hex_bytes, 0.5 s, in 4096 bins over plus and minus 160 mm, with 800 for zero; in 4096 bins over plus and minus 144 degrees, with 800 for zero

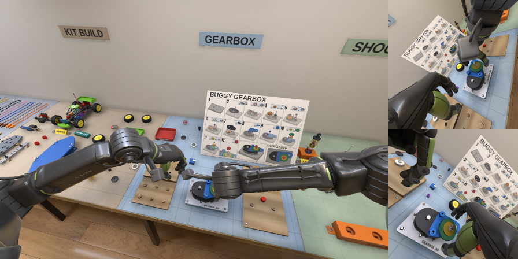R 84 544 322, 0 100 -1, 21 1 98, 68, tips 14 5 124, 23 88 125, 6 88 125, -10 40 66, -21 39 60. L -68 480 337, 1 100 2, -77 1 -64, 24, tips 15 -27 125, 24 -66 125, 6 -66 125, -10 -40 66, -22 -39 60. Base. Camera 624, 0 65 76, 100 0 0

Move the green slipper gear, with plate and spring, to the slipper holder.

8027F589C8008008004AB800800800800800800800800800800800800800800800800800800800800800BFA800800800800800800800800800800800800800800800800800800
